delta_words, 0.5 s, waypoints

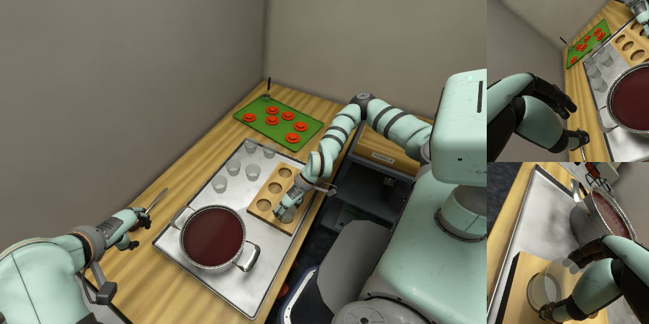R 137 704 381, 0 100 -1, -87 -1 -49, 54, tips 13 6 105, 18 72 105, 4 72 106. L -225 464 203, 2 98 18, -31 18 -94, 27, tips 12 -19 105, 17 -58 105, 4 -59 105. Base. Camera 772, -1 76 65, 100 2 0

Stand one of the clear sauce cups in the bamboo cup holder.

R down 10 tipaway 0 open 2t500499500i500501500m500501500 L right 1 up 1 away 1 close 1t500500500i499500500m500500500 B500500500
